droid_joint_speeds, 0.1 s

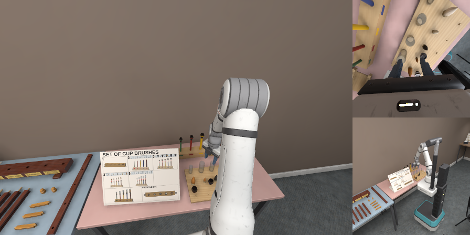R joints 23 29 118 0 34 38, 481 -182 160, -1 1 -100, -88 -48 0, 48. Torso joints 549. Base. Camera 10 131 819, 81 -18 -56, -22 -98 0

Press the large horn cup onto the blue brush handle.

[0.08, 0.16, 0.51, -0.18, -0.70, 0.70, 0.57, 0.000, 0.000, 0.000, 0.00]
